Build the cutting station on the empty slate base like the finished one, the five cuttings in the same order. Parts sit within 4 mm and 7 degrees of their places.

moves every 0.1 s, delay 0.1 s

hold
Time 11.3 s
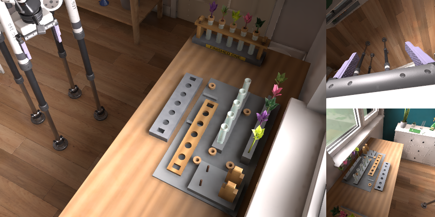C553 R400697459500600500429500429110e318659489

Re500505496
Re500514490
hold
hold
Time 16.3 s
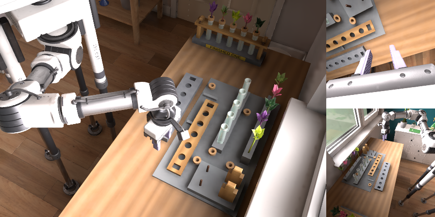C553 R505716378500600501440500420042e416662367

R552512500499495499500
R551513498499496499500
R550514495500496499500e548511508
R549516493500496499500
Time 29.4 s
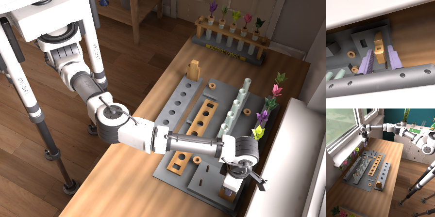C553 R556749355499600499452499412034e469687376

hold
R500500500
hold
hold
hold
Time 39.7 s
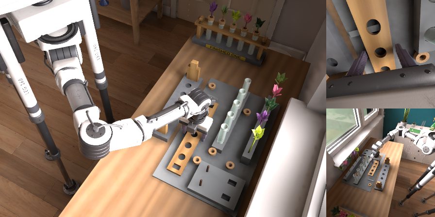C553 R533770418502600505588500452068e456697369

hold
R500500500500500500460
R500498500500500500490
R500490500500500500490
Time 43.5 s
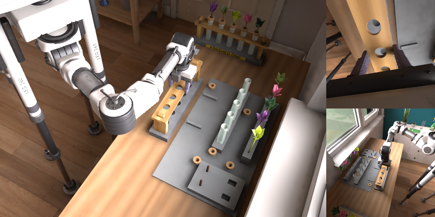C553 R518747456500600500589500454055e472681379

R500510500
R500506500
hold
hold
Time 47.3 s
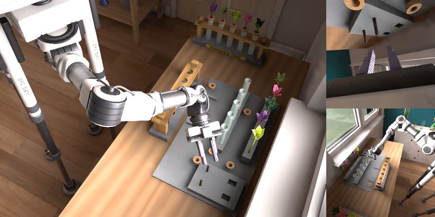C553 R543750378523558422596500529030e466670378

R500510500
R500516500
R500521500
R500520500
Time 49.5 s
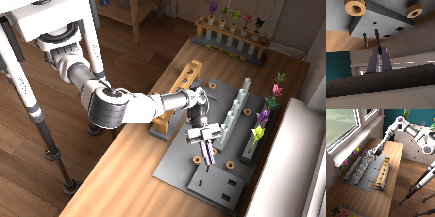C553 R543752378523558422596500529006e467672378

R500500500
R500498501
R498492505501503500500
R496486510504506501500
R493485518507510502500
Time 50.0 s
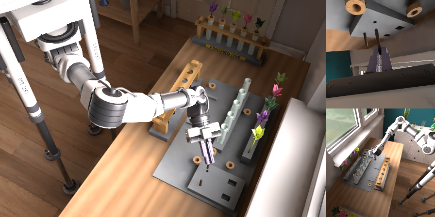C553 R543751379522558422596500527006e467671378

R491487524509513502500
R490490528510515502500
R490493529510516501500e511503507
R490495529510516501500e510504506
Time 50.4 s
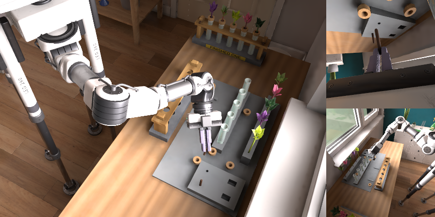C553 R539745388507568427600500510006e469671380

R491496529510515500500e510499508
R491497529511515499500e508492509
R491496529511516499500e506494507
R491497530510516498500
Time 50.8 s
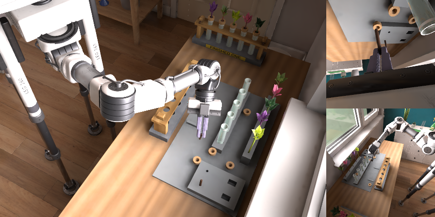C553 R535743401492578438599500486006e473670383

R491498530510515498500
R492498530510515497500e502495503
R492498530510515496500e501488505
R492497530510515496500e499495501
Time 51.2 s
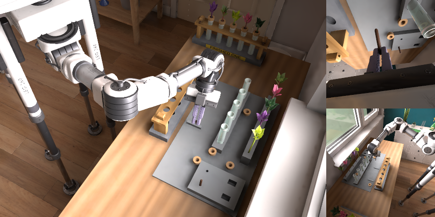C553 R531742414482587454593500463006e475670384

R493497529510515495500e499504498
R493497529509516495500e498504497
R493497530509516495500e498503497
R493497530509515494500
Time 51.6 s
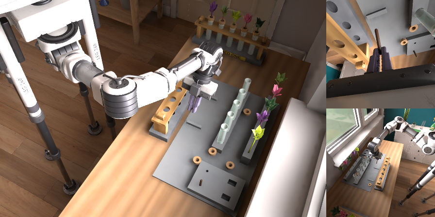C553 R528740427480594471582500443006e475670384

R493497530508515493500
R494497529507515493500
R495497529507515493500e498508496
R495496529507515492500e498508496
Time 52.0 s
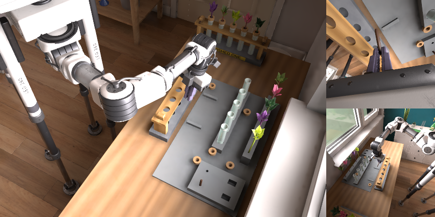C553 R526739439485598485569499427006e473671383

R495496529506515491500
R495496529506516491500
R495496529506516491500
R495496528505515491500
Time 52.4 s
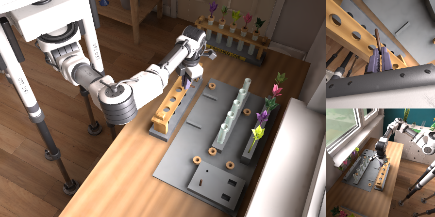C553 R524737453497600497547499412006e473673382

R495496528504515491500e503491505
R496496527503515490500
R496496527503515490500
R495496527503515490500
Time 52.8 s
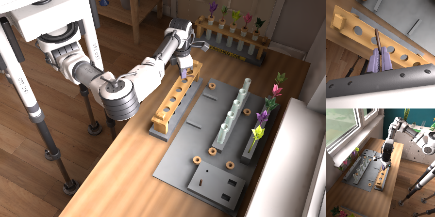C553 R522736464509600502529499404006e474670384

R495496527502516490500
R496496526501516490500e518498518
R496496526500515490500e522502522
R496497525500515490500
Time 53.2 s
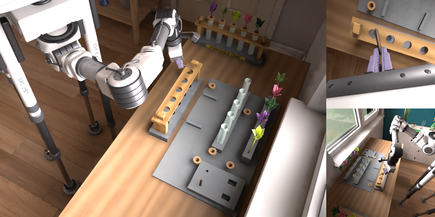C553 R520734477527596500503499400006e480666391

R495497525499515490500e524495533
R495499525499516490500e525495538
R495502525498516490500e527500542
R494505525497515490500e527503547
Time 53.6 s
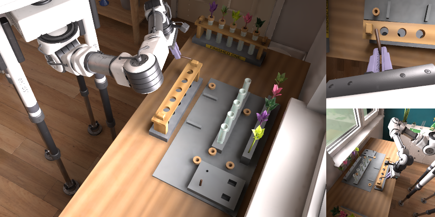C553 R519733487539592492483499402006e491665405

R494510524497515490500e524502551
R496522520497513492500e520504548
R498531515498510494500e516512540
R503528506499506497500e510514520
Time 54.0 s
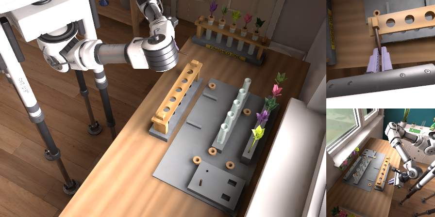C553 R516738498549584477459499409006e502666426

R508520498e504511502
R507510496e500504497
Re500502497
hold
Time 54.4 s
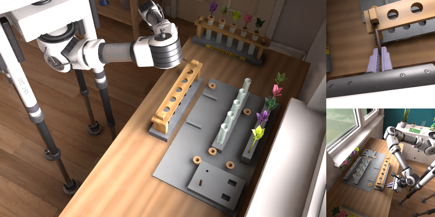C553 R519747499550582473454499411006e504670431

hold
R504502497
R507503496500500499500
R507502496
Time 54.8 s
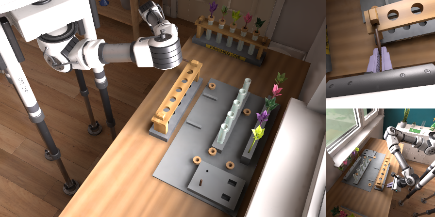C553 R519747499550582473454499411006e504671430

R506500497
R505500497
R505500498
hold
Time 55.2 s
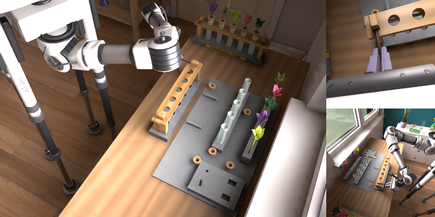C553 R522748497551582473454500411006e504671428

hold
hold
R505500497
R510500494e497496495
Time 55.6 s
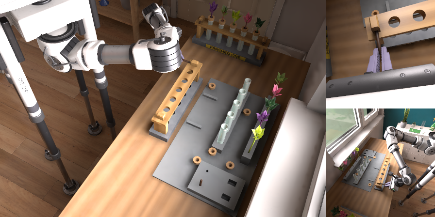C553 R523748497551582473454500411006e504671428

R512500494
R511499495500500500512
R507500497
hold
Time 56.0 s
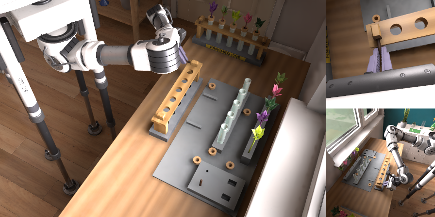C553 R527748494551582473454500411006e503670425

hold
hold
hold
hold
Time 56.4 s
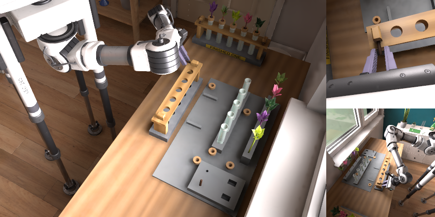C553 R528748494551582473454500411018e503671425

hold
R493499503
R486499505
R485500501
R489500495
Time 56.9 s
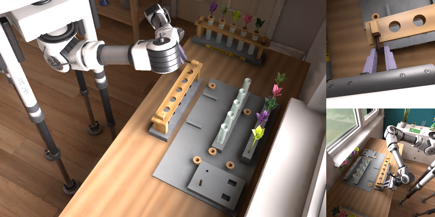C553 R525747495551582473454500411018e503671426

R497500492
R506500492
R510500494e497496494
R509500495
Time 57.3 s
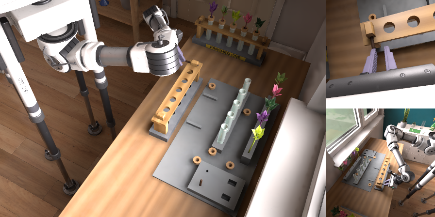C553 R524748492551582473454500411018e502671423

R505500497
R502500499
hold
hold
hold
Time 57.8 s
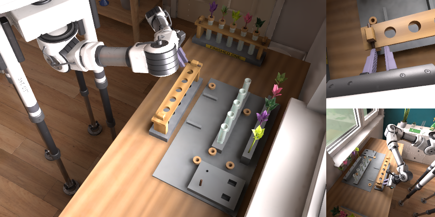C553 R526748491551582473454500411018e501670422

hold
R493492504
R488485503500500500512
R496483484499500498500
R507485462498500497500e480484465
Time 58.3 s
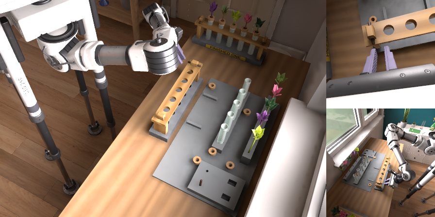C553 R523743492551582473454500411018e501668423

R512490449498500497500e475496453
R513494446498501496500e473508447
R514496445498501496500e468505450
R514497446498500496500e463496455
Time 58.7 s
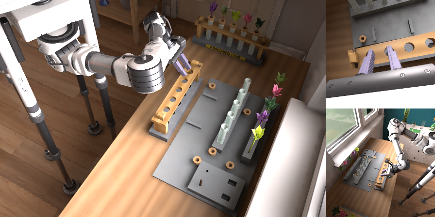C553 R528739470555578471453500411030e491667404

R513497446498500496500e461504455
R512496445498500496500e459513457
R511497444498500496500e455508461
R509497444498500495500e452500468
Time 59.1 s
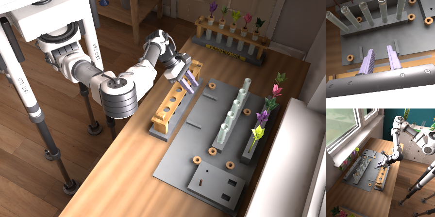C553 R533738446560574469454500411030e474669384

R506496444497501495500e451497472
R503496444497501496500e449498475
R501497444498500496500e447497480
R499497444498500496500e446498483
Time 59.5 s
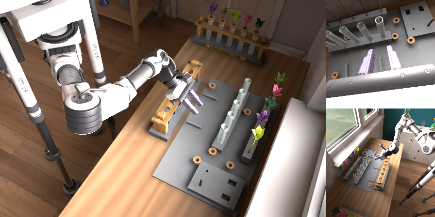C553 R535736421564569466453500412030e452669371

R496496444498500496500e447499488
R494496445498501495500e448499491
R492498445498501495500
R492500446498500496500
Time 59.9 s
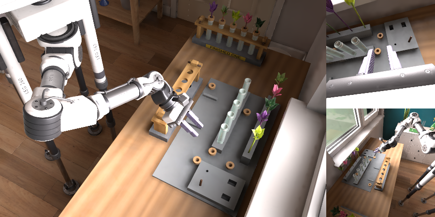C553 R533735397568563463453500412030e429668366

R496506447498500496500e461509497
R501513449498500497500e473513497
R508522456498500497500e488523495
R513528465e501528494
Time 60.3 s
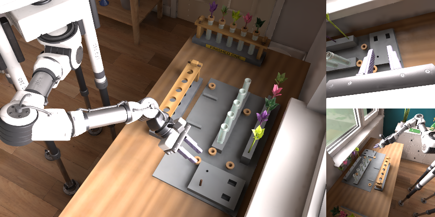C553 R531738377571559462453500412030e412672365

R514527477e508525495
R511521488e510518497
R507511496e506510498
Re502503499
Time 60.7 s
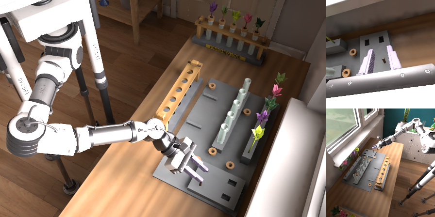C553 R536749366572557461453500412030e414682362

R500500500
hold
R500501500500501500493
R500506500
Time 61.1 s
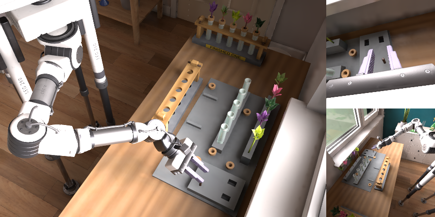C553 R537750365572557461453500412030e414683362

R500513501
R500519501e504514499
R499522501
R499518501
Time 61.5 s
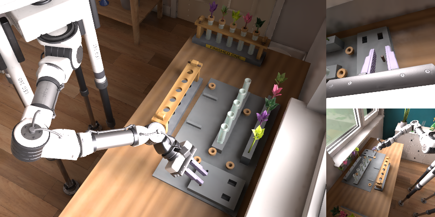C553 R537756366572557461452500412023e415688362

R500513500
R500507500
hold
R500500500
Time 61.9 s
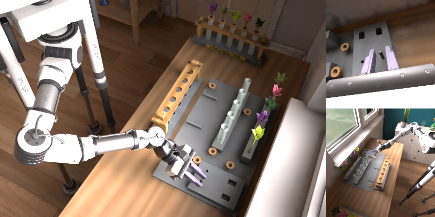C553 R537761366572557461452500412023e415693362

R500500500499500500476
hold
hold
hold
